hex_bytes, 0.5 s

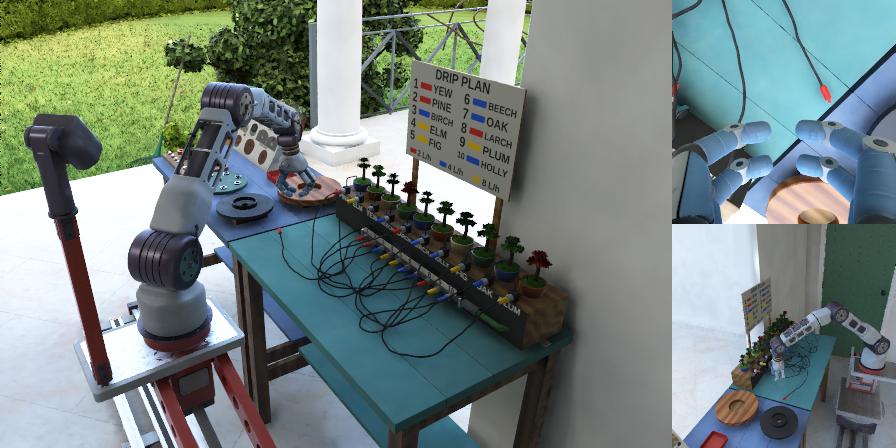R -126 772 1721, 12 99 -2, -94 12 31, 20, tips 18 -18 130, 18 18 130, -18 19 130, -18 -19 130. Base. Camera 915, 0 46 89, 100 0 0

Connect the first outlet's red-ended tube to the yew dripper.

9A0A89B1C8BB75538ED69800800800800800800800800800800800800800800800
